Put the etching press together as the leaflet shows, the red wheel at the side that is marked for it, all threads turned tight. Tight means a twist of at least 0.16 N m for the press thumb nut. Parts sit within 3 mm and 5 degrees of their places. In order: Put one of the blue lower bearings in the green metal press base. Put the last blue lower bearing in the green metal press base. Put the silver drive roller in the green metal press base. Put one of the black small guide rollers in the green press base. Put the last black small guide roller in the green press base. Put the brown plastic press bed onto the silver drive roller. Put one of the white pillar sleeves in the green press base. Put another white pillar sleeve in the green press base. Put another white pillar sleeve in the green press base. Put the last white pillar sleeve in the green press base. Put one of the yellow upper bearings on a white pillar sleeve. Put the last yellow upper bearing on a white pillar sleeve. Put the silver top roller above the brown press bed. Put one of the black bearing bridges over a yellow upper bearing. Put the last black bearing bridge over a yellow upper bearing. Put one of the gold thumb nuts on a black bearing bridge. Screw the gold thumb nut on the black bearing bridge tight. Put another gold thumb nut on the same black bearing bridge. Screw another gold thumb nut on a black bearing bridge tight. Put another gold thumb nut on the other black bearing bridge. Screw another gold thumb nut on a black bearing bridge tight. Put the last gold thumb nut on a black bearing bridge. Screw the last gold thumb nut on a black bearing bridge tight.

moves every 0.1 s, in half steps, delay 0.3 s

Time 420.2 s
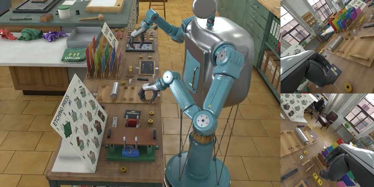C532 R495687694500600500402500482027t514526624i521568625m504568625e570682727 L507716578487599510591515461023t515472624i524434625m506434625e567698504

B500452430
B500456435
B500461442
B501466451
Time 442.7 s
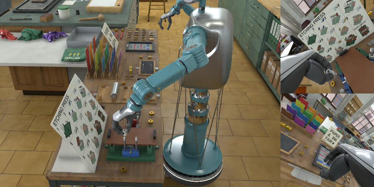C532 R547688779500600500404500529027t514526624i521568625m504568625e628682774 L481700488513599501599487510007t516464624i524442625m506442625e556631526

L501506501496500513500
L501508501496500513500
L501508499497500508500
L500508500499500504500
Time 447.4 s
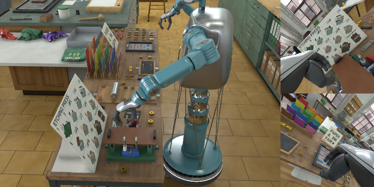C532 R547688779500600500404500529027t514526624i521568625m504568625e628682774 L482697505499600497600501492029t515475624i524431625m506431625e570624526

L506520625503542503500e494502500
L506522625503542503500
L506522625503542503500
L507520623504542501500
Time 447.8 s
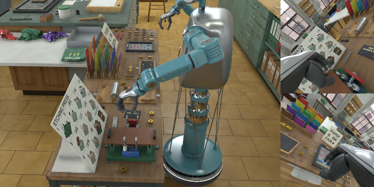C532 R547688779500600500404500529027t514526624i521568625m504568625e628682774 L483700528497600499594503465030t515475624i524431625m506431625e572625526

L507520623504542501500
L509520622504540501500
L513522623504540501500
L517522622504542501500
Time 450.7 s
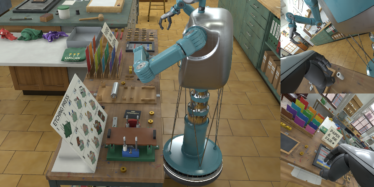C532 R547688779500600500404500529027t514526624i521568625m504568625e628682774 L520725681509599514447517417030t515475624i524431625m506431625e505680584

L509524492
L512534489
L513540490t500498500i500502500m500503500e509510492
L509538495t500492500i500508500m500508500
L503530497t501494500i500506500m500505500
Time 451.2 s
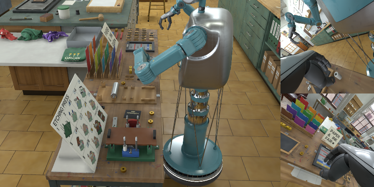C532 R547688779500600500404500529027t514526624i521568625m504568625e628682774 L521729679509598515447518417030t515475624i524431625m506431625e506681583

L501518499t501495499i499501499m500502499
Lt500500501i500501500m500502500
Lt500498500i500503500m500504500
Lt500498501i500503501
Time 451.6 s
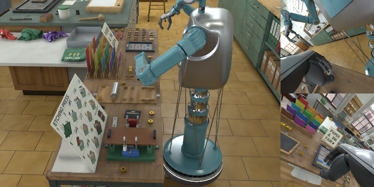C532 R547688779500600500404500529027t514526624i521568625m504568625e628682774 L522736678509598515447518417018t515469624i524437625m506437625e508684582

Lt500495500i500504500m500505500
Li500505500m500504500
Lt500497499i500501500m500501500
Lt500493497i499502499m500502498
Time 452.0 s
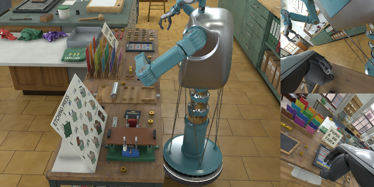C532 R547688779500600500404500529027t514526624i521568625m504568625e628682774 L522736678509598515447518417013t515468625i524439625m506440625e508684582

Lt501489496i499503498m500504497
Lt501491497
Lt500491497i499505498m500505498
Li499505499
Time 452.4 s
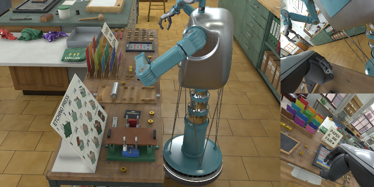C532 R547688779500600500404500529027t514526624i521568625m504568625e628682774 L522736678509598515447518417009t516465624i524441625m506441625e508684582

hold
hold
L500482500
L500460497
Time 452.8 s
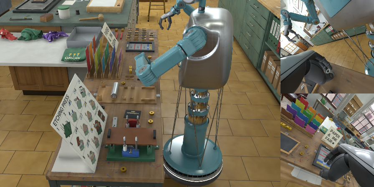C532 R547688779500600500404500529027t514526624i521568625m504568625e628682774 L522736678509598515447518417008t516464624i524441625m506441625e508684582

L495436483500494500500
L487424463500486500500
L474432433501474499500
L465452406500466497500t500490497i499505498
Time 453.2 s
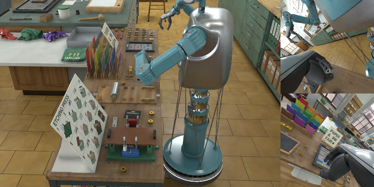C532 R547688779500600500404500529027t514526624i521568625m504568625e628682774 L522730678509598515448517417008t516464624i524441625m506441625e507682582

L460468389499460499500t501488497i499506498m499506498
L458476385500456500500t501487496m499507497
L460478386500456500500
L461478385499458499500t501486495i499507498m500507497
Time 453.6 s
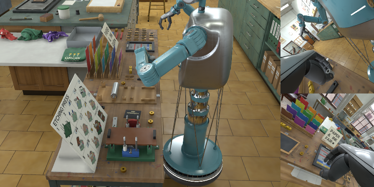C532 R547688779500600500404500529027t514526624i521568625m504568625e628682774 L516717662506598517466518408008t515464624i524441625m506441625e509674565

L466478383499458499500
L470480379500458500500
L476480379500456500500t500489497i498506498m500506498
L478478379499456499500t500491497i498504498m500505498
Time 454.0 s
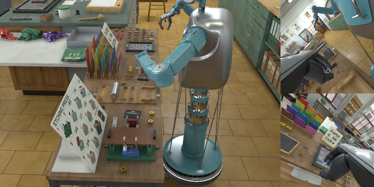C532 R547688779500600500404500529027t514526624i521568625m504568625e628682774 L507712634500598518501518402007t515464624i524442625m506442625e529656536

L483478378499458499500e598408472
L485480378499460501500e601424484
L490480377499458501500e603442492
L493480377499458499500
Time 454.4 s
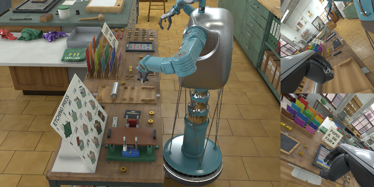C532 R547687779500600500404500529027t514526624i521568625m504568625e628682774 L502707609495598517532518407008t515465624i523441625m506442625e550635526

L493478377499458499500
L494480378500460500500
L494480378500460500500
L494480378499458499500
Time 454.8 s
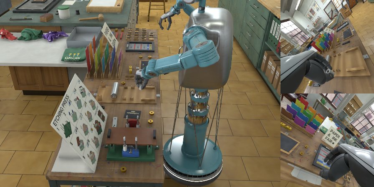C532 R547688779500600500404500529027t514526624i521568625m504568625e628682774 L500703585490598515556518419008t515465624i523441625m506442625e567627525

L494480378499458499500
L493478380500460500500
L493478380500460500500e527488510
L494480378499458499500
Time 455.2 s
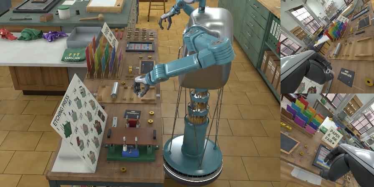C532 R547688779500600500404500529027t514526624i521568625m504568625e628682774 L498699559487598511578517439008t515465624i523441625m506442625e584625527

L494480378497458500500
L493478380497458500500t500489497i499505499m500506498
L493478380499458501500t500491497i500505499m500505498
L493480380500460500500t500490497
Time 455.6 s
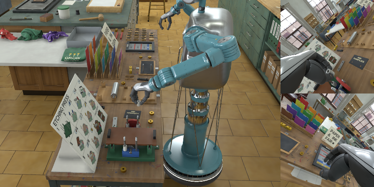C532 R547688779500600500404500529027t514526624i521568625m504568625e628682774 L497694533484599507592517466008t515465624i523441625m506442625e590624529

L493484380499460499500t500488496i499506498m500506497
L492492382497460500500t500487496m500507497
L493522404497466500500t501486495i498506498
L496552432500476500500
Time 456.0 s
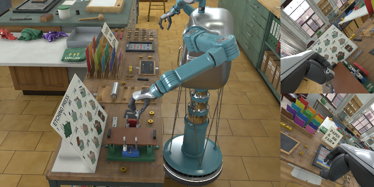C532 R547688779500600500404500529027t514526624i521568625m504568625e628682774 L495690507483599502598517495008t515464624i524442625m506442625e589623529

L496560465500488500500
L497550489497496500500
L500528500t500489496i499506498m499506497
Lt500491498i499504499m499505498
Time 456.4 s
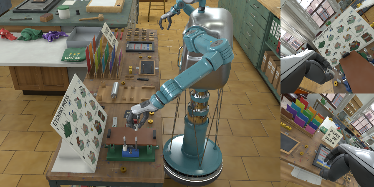C532 R547688779500600500404500529027t514526624i521568625m504568625e628682774 L494697488483599499597517516007t515464624i524442625m506442625e582628526

hold
Lt500491497m500505498
hold
hold
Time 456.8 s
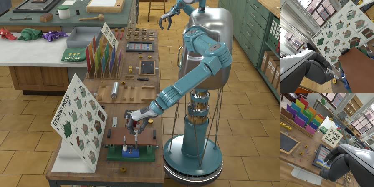C532 R547688779500600500404500529027t514526624i521568625m504568625e628682774 L494701488483599497597517516008t515465624i524441625m506442625e582630526

hold
L500504500503500497500
L500506500504500493500
L500508500504500493500
